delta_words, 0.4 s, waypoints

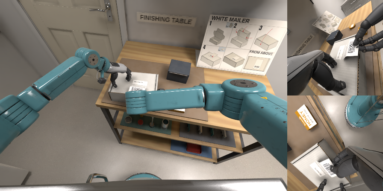R -32 490 370, -10 29 95, -6 95 -30, 0, tips 17 45 122, 22 54 124, 5 56 124. L -111 507 449, 1 100 1, -79 1 -61, 58, tips 15 -10 124, 21 -84 125, 5 -83 125. Base. Camera 1408, 0 81 58, 100 0 0

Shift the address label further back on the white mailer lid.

R right 2 up 13 away 9 tipnear 14 tipleft 2t501515493i498486494m500496498 L left 1 down 4 near 2 tipnear 1 close 1t500500500i500500500m500501501
